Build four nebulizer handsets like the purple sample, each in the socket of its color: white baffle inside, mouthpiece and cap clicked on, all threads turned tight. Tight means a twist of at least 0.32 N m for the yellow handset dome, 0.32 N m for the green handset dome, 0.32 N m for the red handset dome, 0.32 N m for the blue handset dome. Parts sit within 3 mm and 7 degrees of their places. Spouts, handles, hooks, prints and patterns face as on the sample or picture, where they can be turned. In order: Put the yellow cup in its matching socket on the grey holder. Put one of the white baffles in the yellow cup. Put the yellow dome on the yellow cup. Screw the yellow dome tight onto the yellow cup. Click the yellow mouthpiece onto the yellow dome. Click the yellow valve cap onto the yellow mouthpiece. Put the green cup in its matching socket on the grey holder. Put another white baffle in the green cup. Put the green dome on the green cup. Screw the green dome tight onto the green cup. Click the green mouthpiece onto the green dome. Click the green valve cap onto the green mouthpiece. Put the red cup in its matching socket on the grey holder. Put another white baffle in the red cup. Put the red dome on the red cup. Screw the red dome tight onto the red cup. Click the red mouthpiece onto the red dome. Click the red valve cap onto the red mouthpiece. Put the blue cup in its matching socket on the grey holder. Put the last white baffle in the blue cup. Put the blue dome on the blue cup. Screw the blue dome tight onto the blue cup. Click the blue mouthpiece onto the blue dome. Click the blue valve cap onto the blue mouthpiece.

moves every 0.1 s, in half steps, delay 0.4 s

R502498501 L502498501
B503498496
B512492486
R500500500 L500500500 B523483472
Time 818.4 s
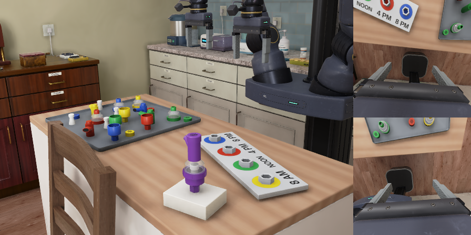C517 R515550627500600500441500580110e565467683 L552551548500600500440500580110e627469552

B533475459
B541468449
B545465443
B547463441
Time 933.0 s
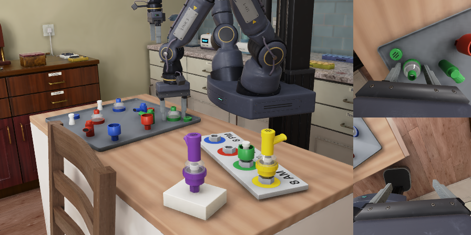C517 R470549686500600500474500597110e541467711 L490604571500600500403500476047e531481552

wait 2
L500500500
hold
L502488499
L505468496500498500500e524488492
L511450482500492500500e548480487
L521438454500484500500
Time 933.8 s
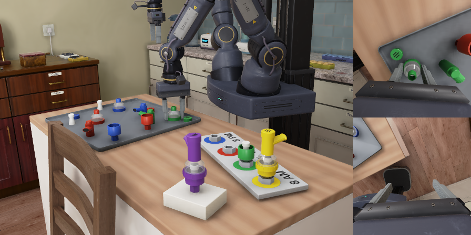C517 R470549686500600500474500597110e541467711 L490604571500600500403500476047e531481552

L532436429500474500500
L540448416500464500500
L542460409499458498500
L543466403499454498500
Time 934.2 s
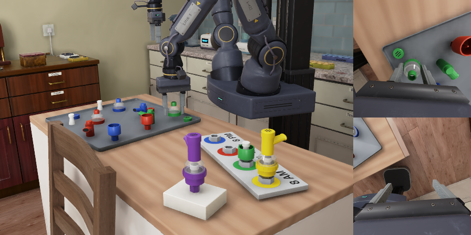C517 R470550686500600500474500597110e541467711 L491596568500600500404500472047e542477550

L545472399500452500500
L544476402500452500500
L544478402499452498500
L546480401499452498500
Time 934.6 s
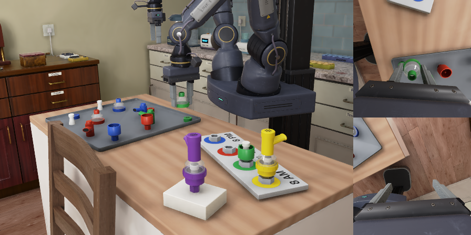C517 R470549686500600500474500597110e541467711 L500585549500600500416500446047e558472549

L546482401498452501500
L546484401498452501500
L546486398500452500500
L544490402499454498500
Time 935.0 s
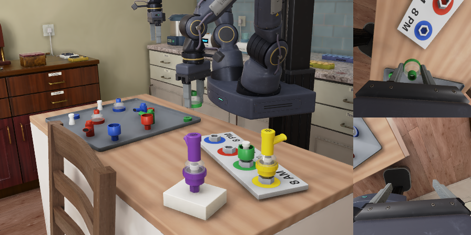C517 R470549686500600500474500597110e541467711 L509580527500600501441501419047e565471549

L544490402499452498500
L546492401500452500500
L548496400500452500500e490524463
L546500401497454500500
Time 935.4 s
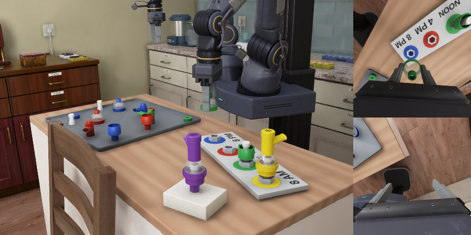C517 R470549686500600500474500597110e541467711 L519577505500600501474501403047e565472546

L541508407497458500500
L538520420500464500500
L529528441500474500500
L518530467498484501500
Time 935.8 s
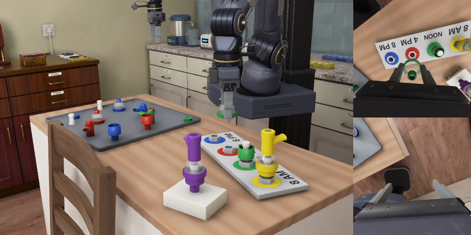C517 R470549686500600500474500597110e541467711 L529576482500600501511501401047e562478539

L508522487497492500500
hold
hold
hold
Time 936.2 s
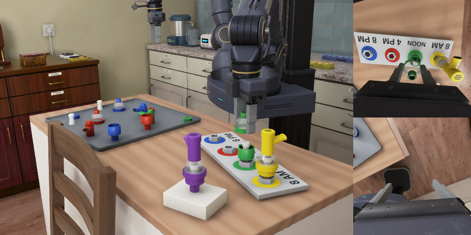C517 R470549686500600500474500597110e541467711 L536581466500600501535501406047e559485530

hold
hold
hold
L501498504
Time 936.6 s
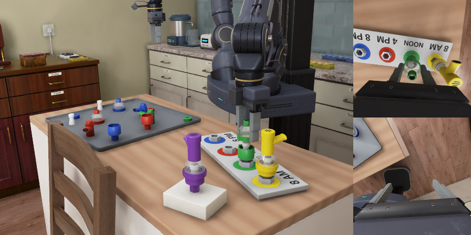C517 R470549686500600500474500597110e541467711 L536583465500600500537500407047e558485530

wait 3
L500516503
L500532503
L501532504
L502522503
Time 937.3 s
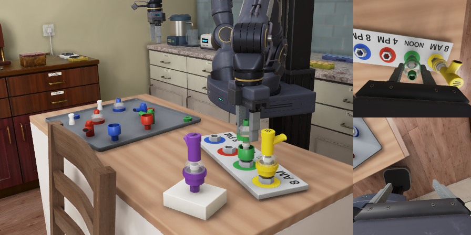C517 R470549686500600500474500597110e541467711 L536583466500600500537500407047e558485530

L504516502
L501514502
L501508502
hold
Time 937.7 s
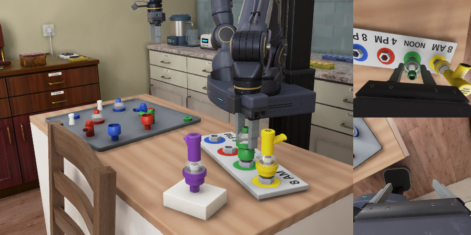C517 R470549686500600500474500597110e541467711 L536589466501600500537500407047e557487528

hold
L501504502501528502500
L501504502501562502500
L501504502500586500500
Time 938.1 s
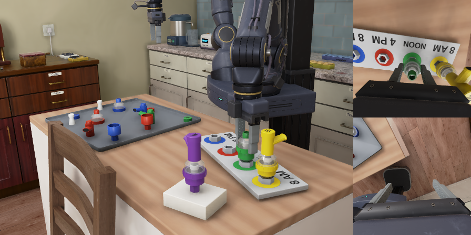C517 R470549686500600500474500597110e541467711 L536591466500600500537500407047e556488527

L500504503500602500500
L501504504500608500500
L501504504500608500500e527504490
L501502504501610502500
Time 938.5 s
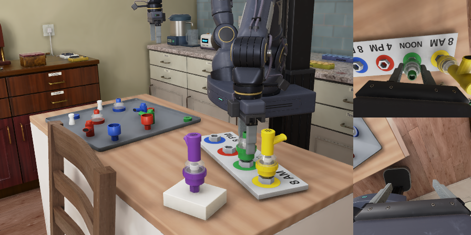C517 R470549686500600500474500597110e541467711 L536591466500600500498500400047e558488527

L502502503503608500500
L501502504502610499500
L501502504500612500500
L501502504500610500500
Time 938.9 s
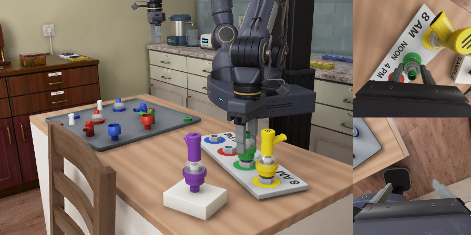C517 R470549686500600500474500597110e541467711 L536591466500600499426500433047e564489525

L501502504502608499500
L501502504502608499500
L502502503501610502500e524510489
L502502503501612502500
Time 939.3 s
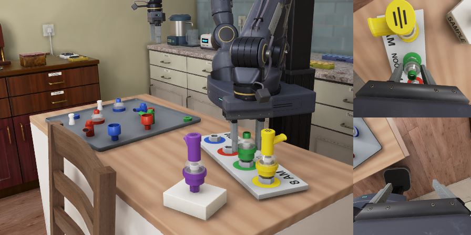C517 R470549686500600500474500597110e541467711 L536591466500600499400500510047e567490524

L502502503500612500500
L501500504500610500500
L502500503500608500500
L502500503500610500500e523514490
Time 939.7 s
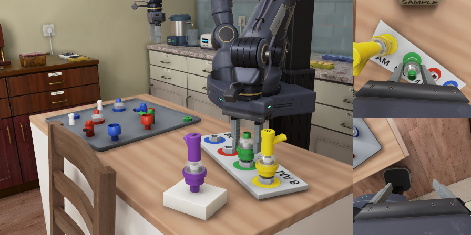C517 R470549686500600500474500597110e541467711 L536591466499600500439500579047e572491522

L502500503500608500500
L502500503500610500500
L502500503500612500500
L502500503500608500500
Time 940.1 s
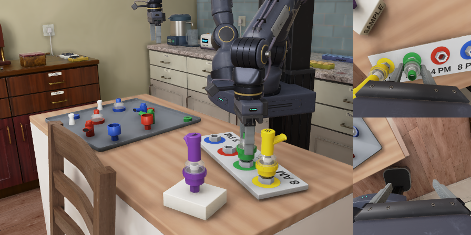C517 R470549686500600500474500597110e541467711 L536592466500600500516500599047e576493521

L502500503500606500500
L502500503500590500500e520514490
L502498503500572500500
L502498503500540500500
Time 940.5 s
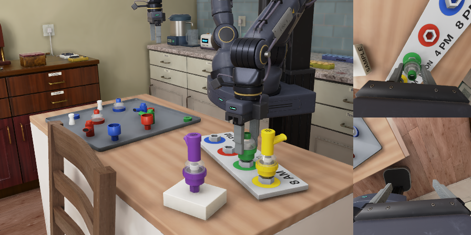C517 R470549686500600500474500597110e541467711 L536592466500600500584500554047e580495519

L502498503500514500500
hold
hold
L501498502500500500510
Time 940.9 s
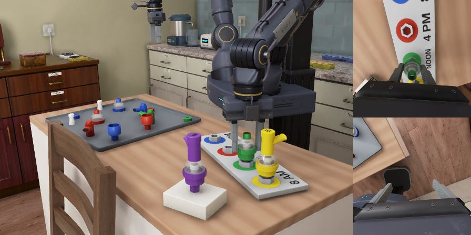C517 R470549686500600500474500597110e541467711 L536592466500600500600500504047e583497518

hold
hold
hold
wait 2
L501498502500494500500
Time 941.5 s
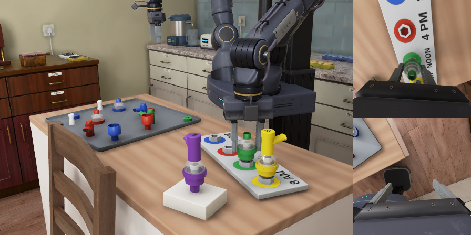C517 R470549686500600500474500597110e541467711 L536592466500600500600500503048e583497518

L501498502500472500500
L500498503500446500500
L500498503500422500500
L502498503500406500500
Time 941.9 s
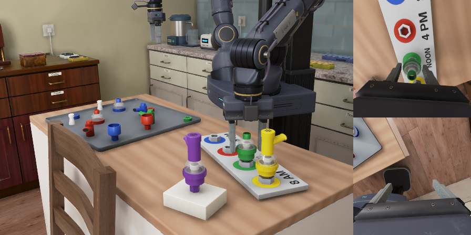C517 R470549686500600500474500597110e541467711 L536592466500600500600500505057e583497518

L501498502500400500500
L501498502500398500500
L501496502500400500500e488494504
L502498503500398500500
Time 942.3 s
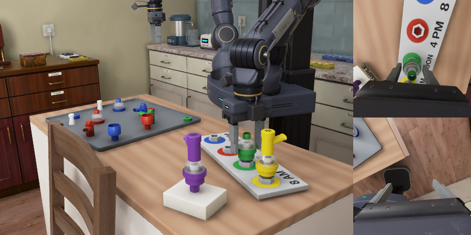C517 R470549686500600500474500597110e541467711 L536592466500600500583500556057e580495519

L501498502500400500500
L501498502500398500500
L501498502500402500500
L501498502500400500500
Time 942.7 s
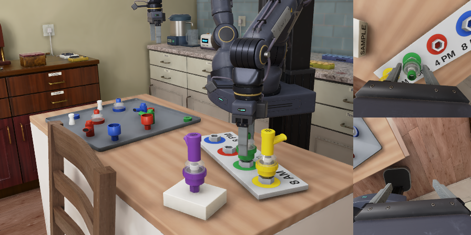C517 R470549686500600500474500597110e541467711 L536592466500600500520500598057e576493520

L501498502500400500500
L501498502500398500500
L502498503500398500500e489496506
L502498503500400500500
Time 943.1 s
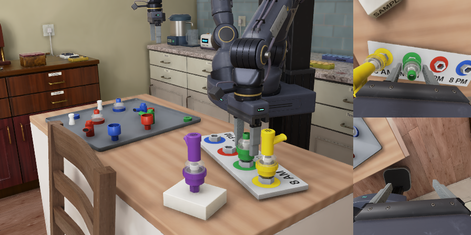C517 R470549686500600500474500597110e541467711 L536592466500600500446500584057e572492522

L502498503500398500500
L501498502500398500500
L501498502500398500500
L501498502500400500500
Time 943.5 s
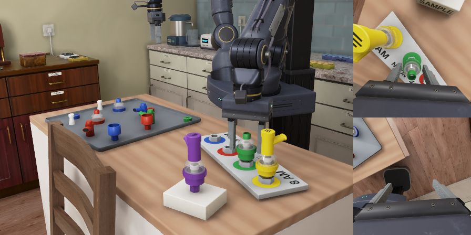C517 R470549686500600500474500597110e541467711 L536592466500600500403500523057e569490523

L501498502500398500500
L501498502498400501500
L501498502498398501500
L502498503500398500500e488498504
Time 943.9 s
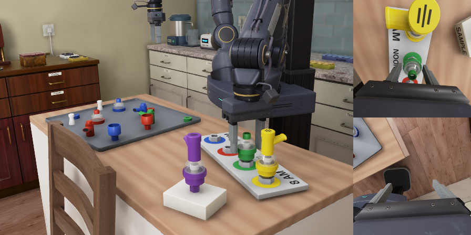C517 R470549686500600500474500597110e541467711 L536592466500600500415501448057e564489525

L501498502500400500500
L503498500500404500500
L501498502500414500500
L501498502500432500500
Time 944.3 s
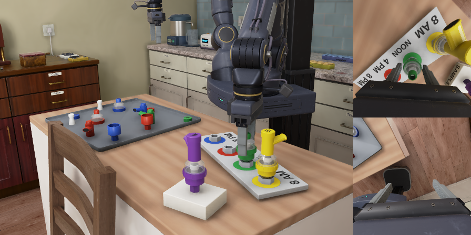C517 R470549686500600500474500597110e541467711 L536592466500600500476500403057e560489526

L502498503500462500500
hold
hold
hold
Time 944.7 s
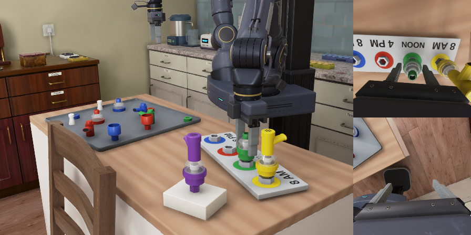C517 R470549686500600500474500597110e541467711 L536592466500600500538500408057e556489527

L501498502500500500496
hold
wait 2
L501498502500500500496
hold
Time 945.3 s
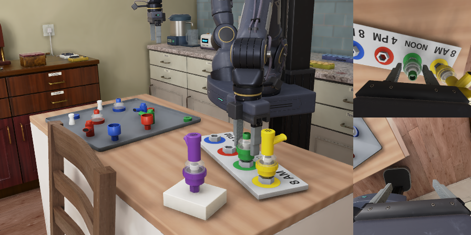C517 R470549686500600500474500597110e541467711 L536592466500600500544500410057e556488527

L501498502498500501496
hold
L501498502500500500496
hold
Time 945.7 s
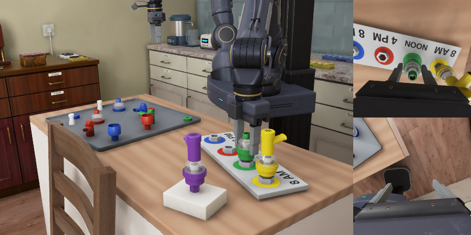C517 R470549686500600500474500597110e541467711 L536592466500600500544500410050e556488527

L501500502
L501502502
L501504502500516500500
L501504502500546500500
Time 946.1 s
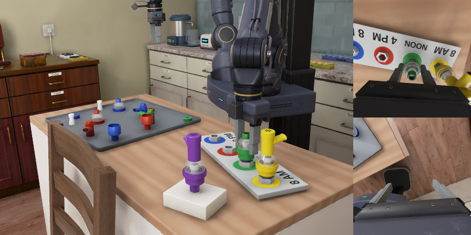C517 R470549686500600500474500597110e541467711 L536592466500600500544500410046e556488527

L501504502500574500500
L501504502501594502500
L500504503501606502500
L500504503500610500500e527504490
L501502504498608501500
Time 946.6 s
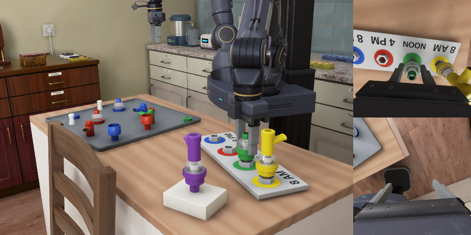C517 R470549686500600500474500597110e541467711 L536592466501600500522500402046e557489527

L501502504501610502500
L500502503501610502500
L500502503501612502500
L501502504500610500500
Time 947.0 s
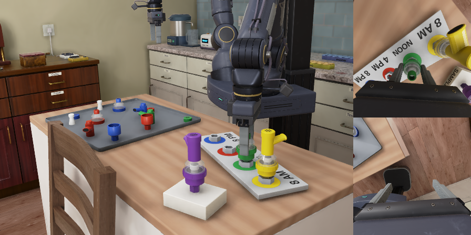C517 R470549686500600500474500597110e541467711 L536592466501600500447500415046e563489525

L501502504500610500500
L501502504502610499500
L501502504503610500500
L501502504501610502500e527510490
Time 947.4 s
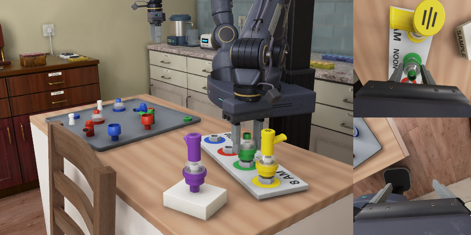C517 R470549686500600500474500597110e541467711 L536592466500600500402500481046e567490524

L501502504500610500500
L501502504500610500500
L501500504502610499500
L502500503502610499500
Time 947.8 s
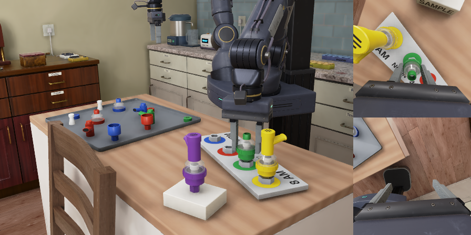C517 R470549686500600500474500597110e541467711 L536592466500600500420500559046e571491522

L502500503501610502500
L502500503501610502500
L502500503500610500500e524514489
L502500503500608500500
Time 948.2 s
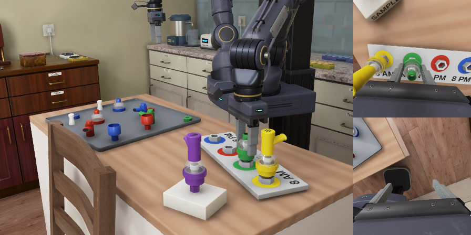C517 R470549686500600500474500597110e541467711 L536592466501600500489500599046e575493521

L502500503500608500500
L502500503500598500500
L502500503500586500500
L502498503500558500500
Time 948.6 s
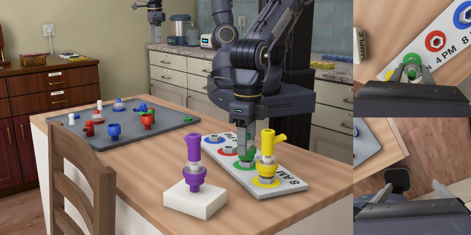C517 R470549686500600500474500597110e541467711 L536592466500600500566500575046e580495519

L502498503500526500500
hold
hold
L502498503500500500511
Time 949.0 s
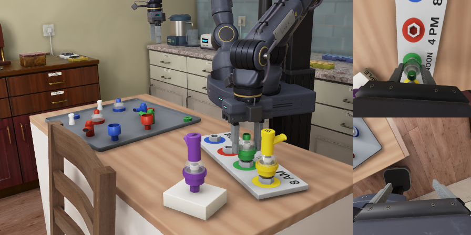C517 R470549686500600500474500597110e541467711 L536593466500600500599500516046e582497518

hold
hold
hold
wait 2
L500498500500494500500
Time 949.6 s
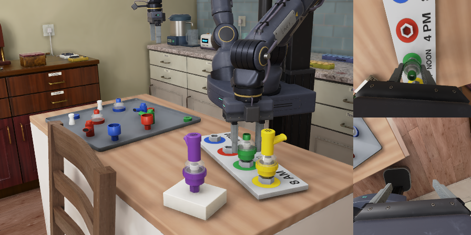C517 R470549686500600500474500597110e541467711 L536593466499600500600501509046e583497518

L500498500500470500500
L501498502500442500500
L501498502500418500500e489494506
L501498502500404500500
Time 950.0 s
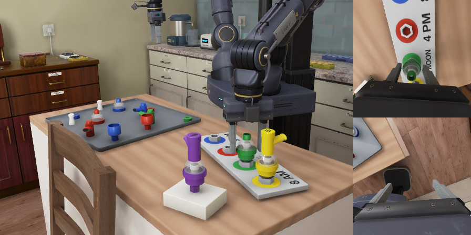C517 R470549686500600500474500597110e541467711 L536593466500600500599500510057e582497518

L501498502500396500500
L501496502500396500500
L502498503500394500500
L502498503500394500500
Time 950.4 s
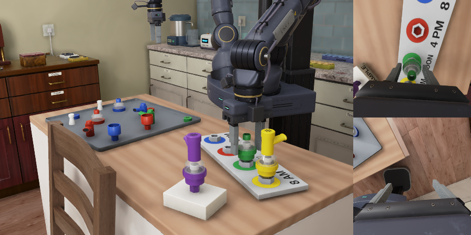C517 R470549686500600500474500597110e541467711 L536593466500600500583500556057e580496519

L500498503500396500500e487494502
L501498502500394500500
L503498500500394500500
L501498502500396500500
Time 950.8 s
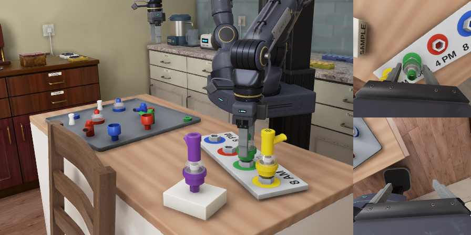C517 R470549686500600500474500597110e541467711 L536593466500600500518500598057e575493521

L500496503500412500500
L501496502500430500500
L501498502500460500500
hold
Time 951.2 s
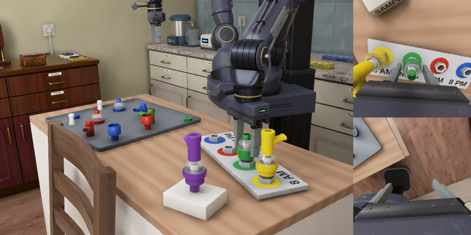C517 R470549686500600500474500597110e541467711 L536593466500600500441500581057e571492522

hold
hold
L502498503500500500496
hold
